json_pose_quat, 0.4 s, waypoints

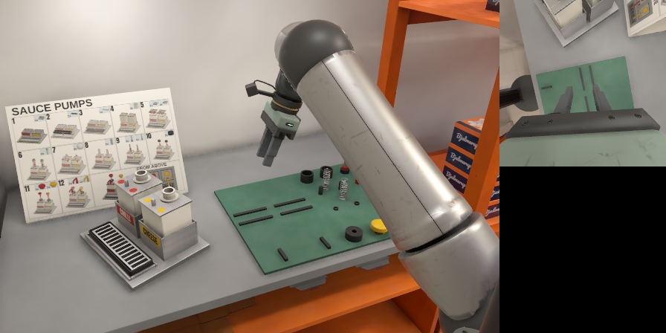R 650 16 986, 4 35 -94, 99 -12 0, 38. Camera -176 382 1458, 81 -32 -48, -37 -93 -1
{"arm": {"position": [0.650, 0.016, 0.986], "rotation": [0.119, -0.735, -0.654, -0.131], "gripper": 0.038}}

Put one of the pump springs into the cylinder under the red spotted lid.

{"arm": {"position": [0.653, -0.146, 0.951], "rotation": [0.114, -0.821, -0.532, -0.174]}}
